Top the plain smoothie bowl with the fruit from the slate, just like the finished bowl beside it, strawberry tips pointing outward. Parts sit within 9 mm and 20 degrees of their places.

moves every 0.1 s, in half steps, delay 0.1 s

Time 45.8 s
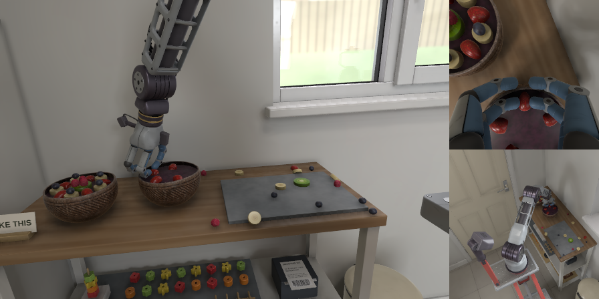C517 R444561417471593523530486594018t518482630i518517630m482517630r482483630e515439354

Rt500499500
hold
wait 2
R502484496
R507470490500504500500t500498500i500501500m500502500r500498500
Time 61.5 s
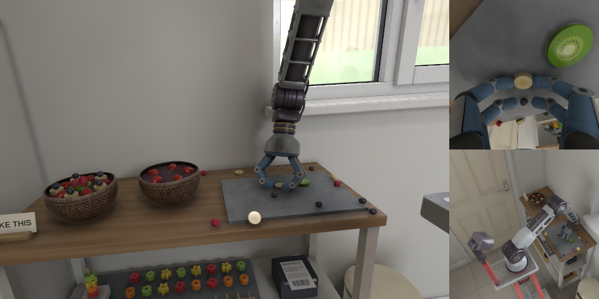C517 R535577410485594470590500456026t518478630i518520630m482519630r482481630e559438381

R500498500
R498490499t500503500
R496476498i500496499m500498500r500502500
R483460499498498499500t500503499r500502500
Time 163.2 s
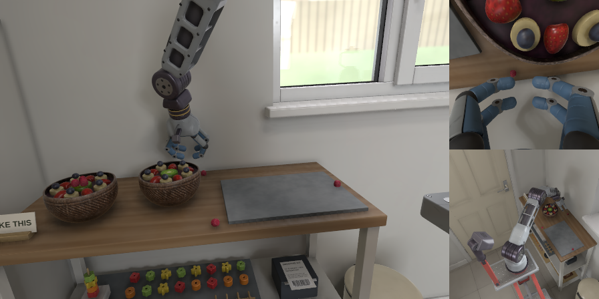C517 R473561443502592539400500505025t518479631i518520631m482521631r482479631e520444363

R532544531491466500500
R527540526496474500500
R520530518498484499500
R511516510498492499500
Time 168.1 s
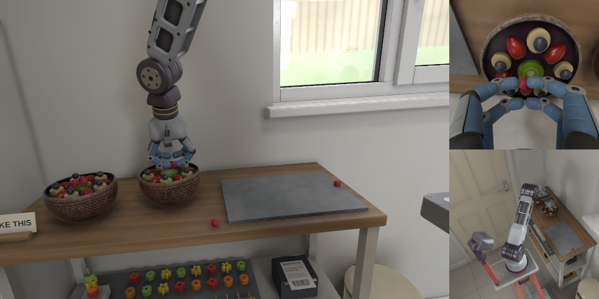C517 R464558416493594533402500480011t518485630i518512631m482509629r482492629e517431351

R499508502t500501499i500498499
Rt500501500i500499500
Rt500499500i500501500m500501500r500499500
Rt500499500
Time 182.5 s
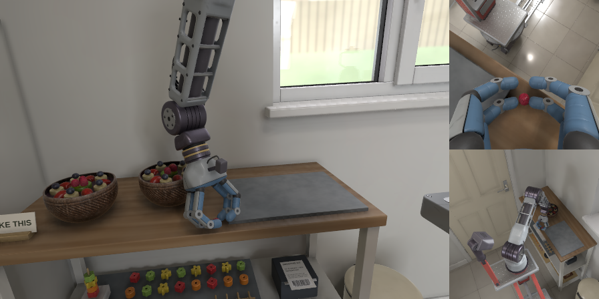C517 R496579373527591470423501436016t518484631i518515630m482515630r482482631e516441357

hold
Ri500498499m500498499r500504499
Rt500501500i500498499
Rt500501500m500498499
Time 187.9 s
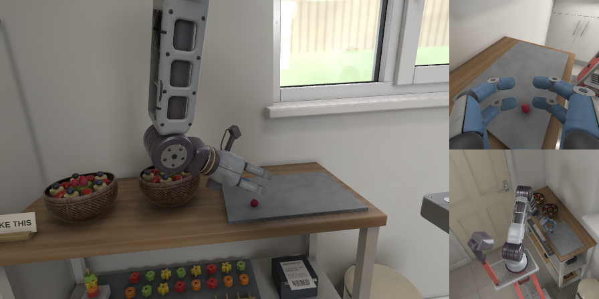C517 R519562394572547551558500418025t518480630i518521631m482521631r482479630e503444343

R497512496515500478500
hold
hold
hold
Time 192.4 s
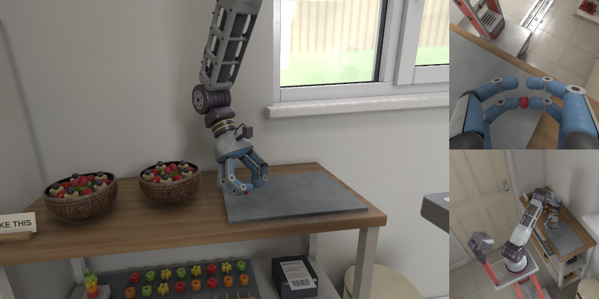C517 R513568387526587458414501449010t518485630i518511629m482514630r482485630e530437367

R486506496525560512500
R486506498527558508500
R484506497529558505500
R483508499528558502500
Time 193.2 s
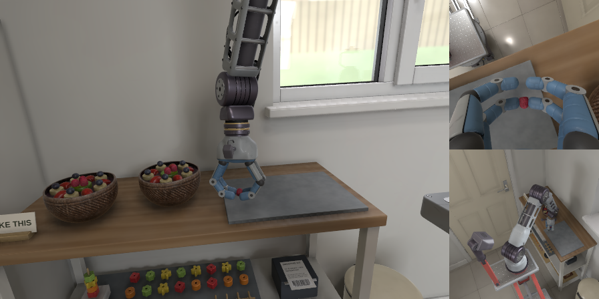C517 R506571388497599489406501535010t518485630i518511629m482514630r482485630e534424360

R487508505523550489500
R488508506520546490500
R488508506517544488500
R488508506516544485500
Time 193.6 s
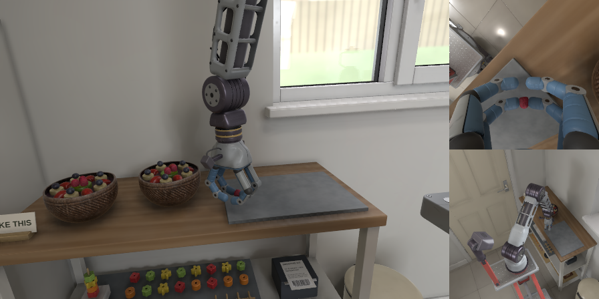C517 R503573390504600504424501565010t518485630i518511629m482514630r482485630e528425356

R488508507517548482500
R485508508517554479500
R484512510515554478500
R484512510511548481500
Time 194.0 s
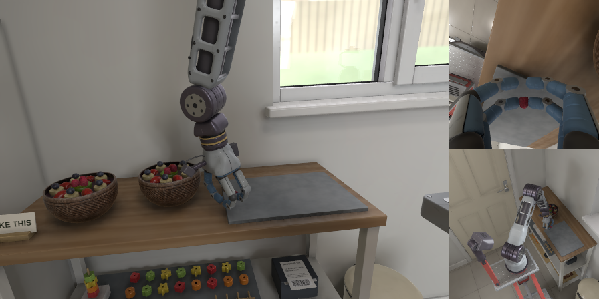C517 R501575391521597510453501588010t518485630i518511629m482514630r482485630e520430353

R490518506508530488500
R496524503
R498520499500502500500
R501512498
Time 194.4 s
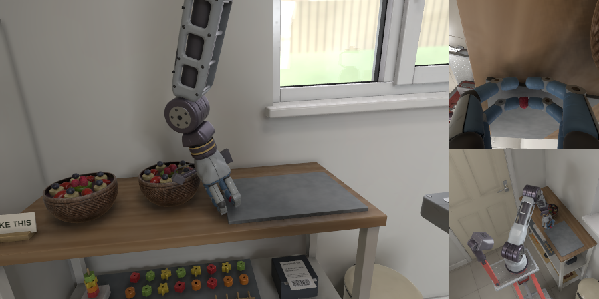C517 R500578392527596510465500594010t518485630i518511629m482514630r482485630e517435354

R500506500
hold
hold
hold
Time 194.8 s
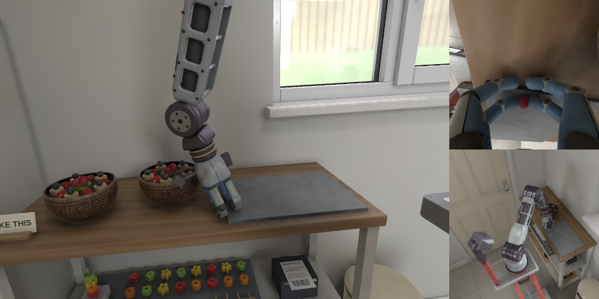C517 R499580392527596509465501594010t518485630i518511629m482514630r482485630e516437354

Ri500501500m500498499r500502499
Rt500497500i500505501m500502500r500498500
Rt500494501i500510502m500507501r500494501
Rt500493501i500510502m500508501r500493501
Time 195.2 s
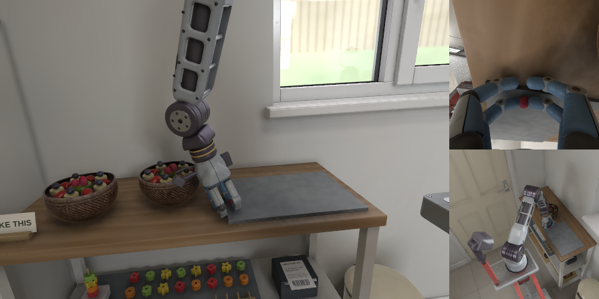C517 R499580392527596509465501594016t518483630i518515630m482515630r482483630e516437354

hold
Rt500498500r500497500
hold
Ri500501500
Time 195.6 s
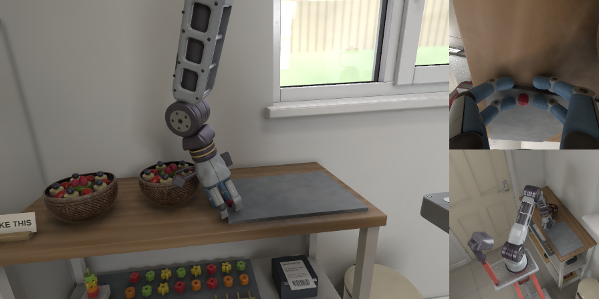C517 R499580392527596509465501594028t518478630i518522631m482522631r482478631e516437354

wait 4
R500484500
R500470500498500504500
R501468498494500517500
R501478498489500528500t500502500i500499500m500499500r500502500
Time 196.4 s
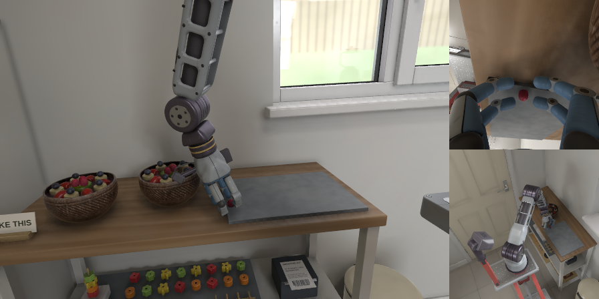C517 R499576392525597509465501594028t518478630i518522631m482522631r482478631e519432354

R500482500486500533500t500503499i500496498m500496498r500504498
R498484499486500533500t500501500i500499500m500499500r500501500
R500484500486500533500
R500486500486500533500r500499501
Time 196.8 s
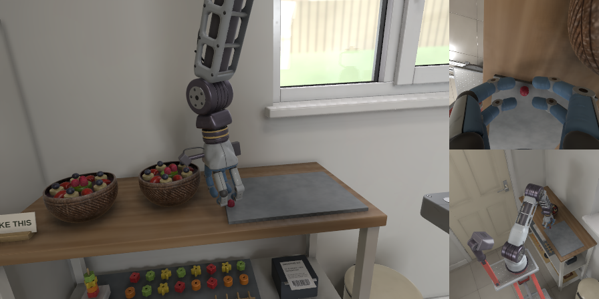C517 R499572392504600501465501594023t518480630i518520630m482520630r482480630e527427356

R502488501486500533500
R502486501489500532500
R501488503490500531500
R501494503491500529500
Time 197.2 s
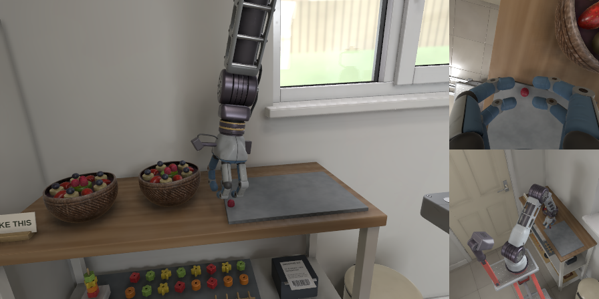C517 R499569392481598492465501594025t518479630i518521631m482520631r482479631e536423360

R501498503493500519500
hold
hold
hold
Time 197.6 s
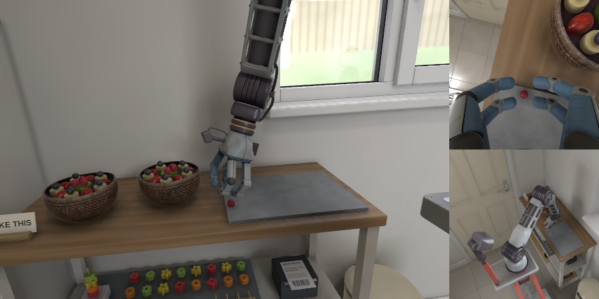C517 R499568392468594488465500594025t518479630i518521631m482520631r482479631e540424364

R499516497
R497530496499500502500
R496534498
R498528499
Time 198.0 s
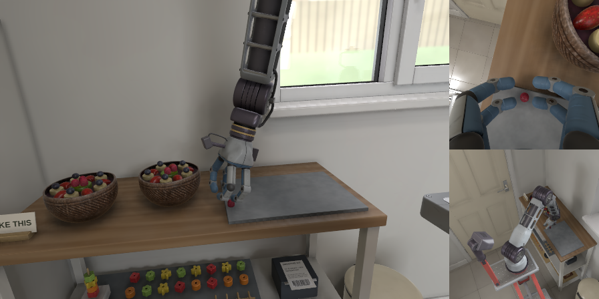C517 R498573391468594487465501594025t518479630i518521631m482520631r482479631e539428366

R498522499
R498514499
hold
hold
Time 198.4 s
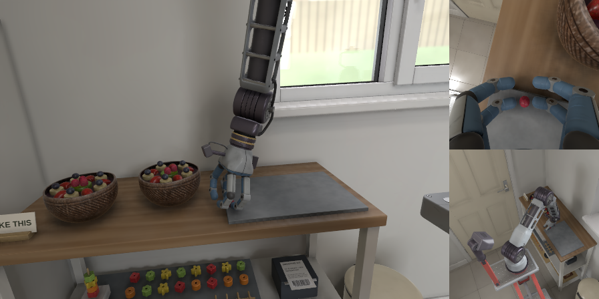C517 R498576391468594487465501594025t518479630i518521631m482520631r482479631e538430367

hold
Rt500504500i500496500m500496500r500504500
Rt500505500i500495500m500495500r500505500
Rt500505500i500495500m500495500r500505500
Rt500503500i500495500m500495500r500505500
Rt500502500
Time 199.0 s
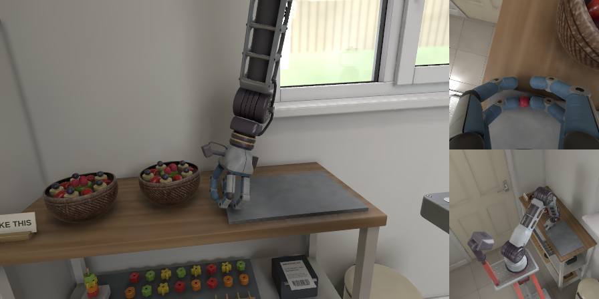C517 R498576391468594487465500594016t518484630i518516631m482516631r482484631e538430367

Rt500498500i500499500m500499500r500501500
Rt500499499i500498498m500497498r500503498
hold
Rt500502499i500497498m500496498r500504498
R500498500
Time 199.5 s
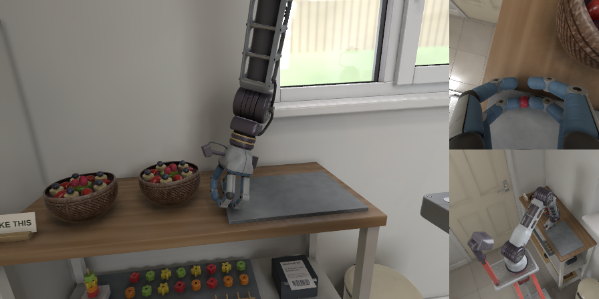C517 R498576391468594487465500594013t518484630i518513630m482514630r482486630e538430367

R500490500i500498500m500496499
R499476502500502500500
R493458506500508500500
R482436509500518500500
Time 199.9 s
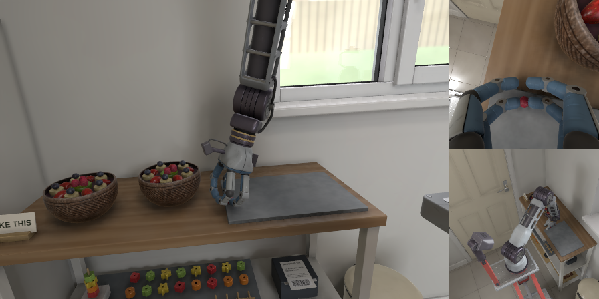C517 R498573392467594488466500594009t518486629i518511629m482514631r482486630e539426365

R473426514500528500500
R470430517500534500500
R466440520500536500500
R465446523501536498500
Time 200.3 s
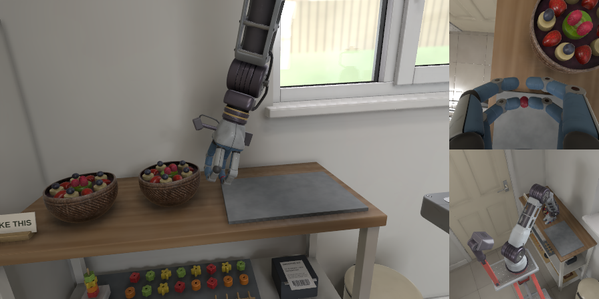C517 R492558395465594495487500599009t518486629i518511629m482513631r482486630e540416357

R462454524501536498500
R460460523500536500500
R459466527500538500500
R456472528500538500500
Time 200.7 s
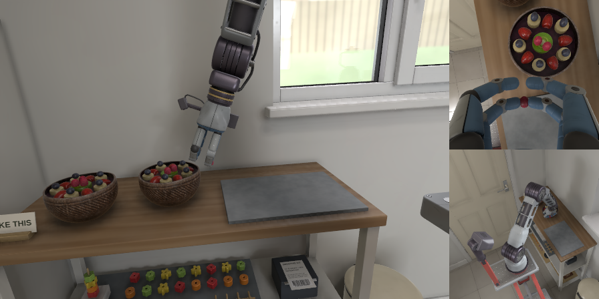C517 R484548401466594505514500599009t518486629i518511629m482513631r482486630e538413352

R453476529500536500500
R452482531500536500500
R447490532500538500500
R443498533500538500500
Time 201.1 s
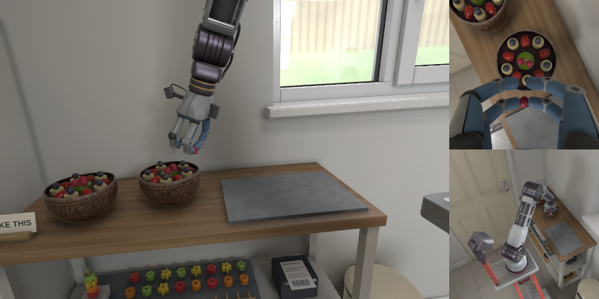C517 R475544406468594513537500593009t518486629i518511629m482513631r482486630e535413350

R439510535500536500500
R438524537500534500500
R447532532500528500500
R461530521500520500500
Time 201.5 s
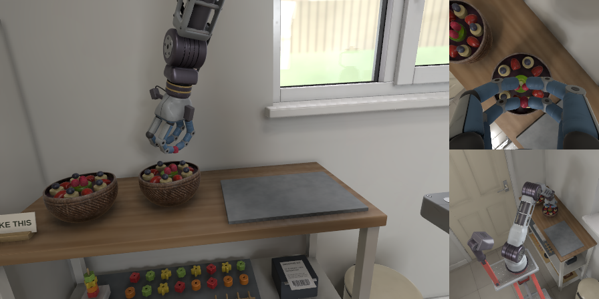C517 R461547415473594521561500579009t518486629i518511629m482513631r482486630e525424352

R479522512502510501500
R491510505502504501500
hold
hold
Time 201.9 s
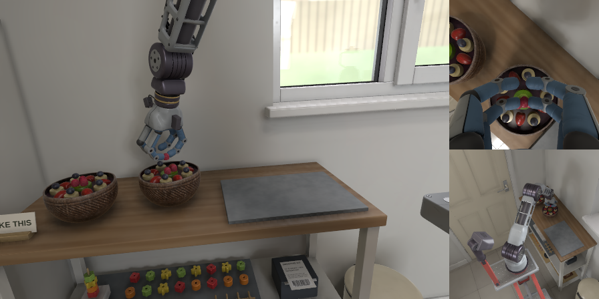C517 R457551417474594523567500575009t518486629i518511629m482513631r482486630e522428353

hold
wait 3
R498516499
R496530498
R496534500
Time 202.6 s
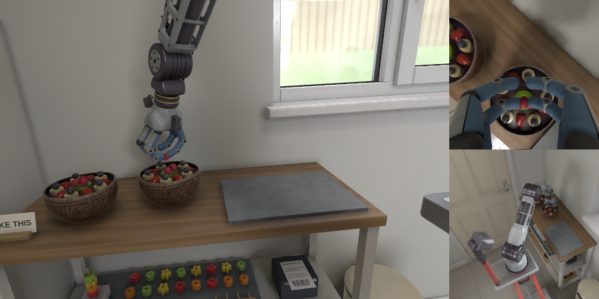C517 R456553417474594523567500575009t518486629i518511629m482513631r482486630e521430354

R497528501
R498520499
R499512497
R500506500t500499500i500502500m500499499r500501499
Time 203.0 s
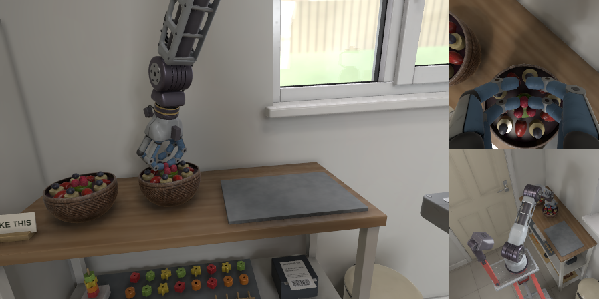C517 R456558417474594523567500575009t518486629i518511629m482513631r482486630e520432355

Rt500496501i500506501m500503500r500497500
Rt500495501i500509501m500506500r500494500
Ri500508501m500506500
Rt500497501i500505501
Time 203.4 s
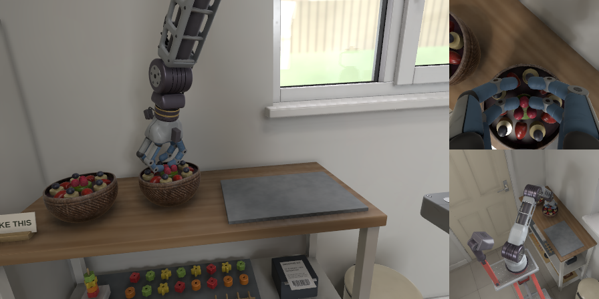C517 R456558417474594523567500575016t518483630i518515630m482516631r482484630e520433355

hold
hold
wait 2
R500484500
R501466498499502497500
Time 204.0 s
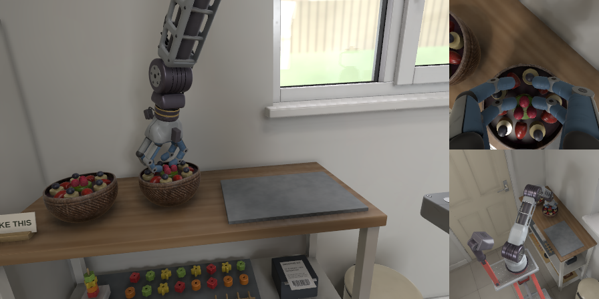C517 R456558417474594523567500575024t518480631i518520631m482520631r482480630e520432354

R506444496497506496500
R510430494494512493500t500499500i500501500m500501500r500499500
R519418489491520491500t500496499i500505500m500505500r500495500
R525416485488526488500t500492500i500508500m500508500r500492500
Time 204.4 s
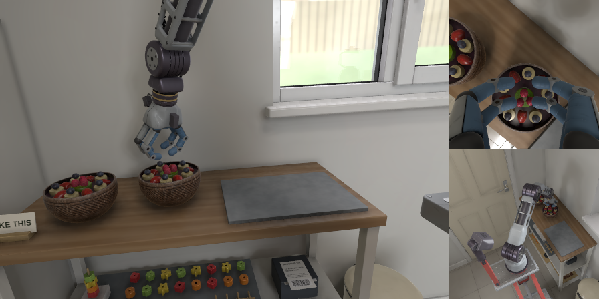C517 R457545416479595522571500570025t518479631i518520631m482520631r482480630e523424350

R534420479485530489500t500490500i500511500m500511500r500489500
R540428470485530489500t500490503i500511503m500510503r500490503
R549442466487524490500
R548458463490518493500i500504502m500504502
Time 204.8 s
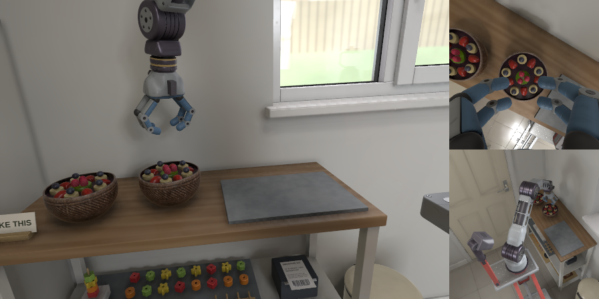C517 R466529411490598516584500554048t518468632i518532632m482531632r482469632e529414345

R540476470494512495500r500498501
R528490478496506498500
R514500489498502499500
hold
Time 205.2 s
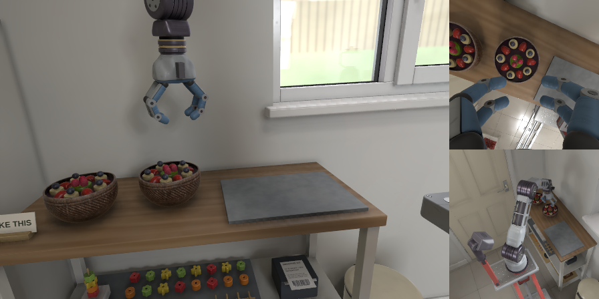C517 R474525405493599512588500547052t518466634i518534633m482534633r482466633e533408342

hold
hold
hold
hold
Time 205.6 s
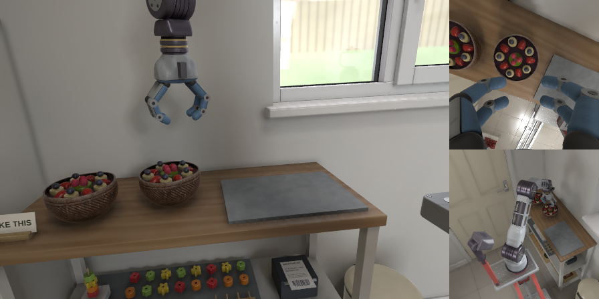C517 R474525405494599512588500547052t518466634i518534633m482534633r482466633e533409342

hold
hold
hold
hold
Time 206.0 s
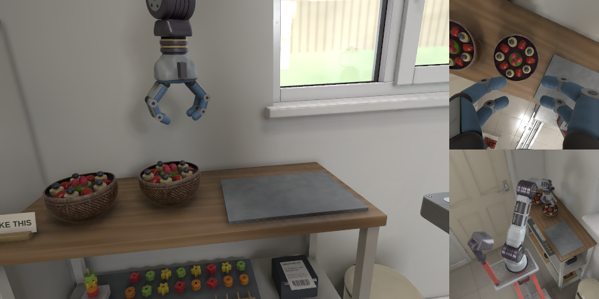C517 R473525405494599512588500547052t518466634i518534633m482534633r482466633e533409342

hold
hold
hold
hold
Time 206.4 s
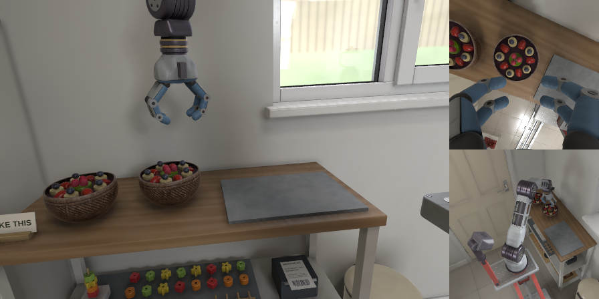C517 R473525405494599512588500547052t518466634i518534633m482534633r482466633e533409342

done
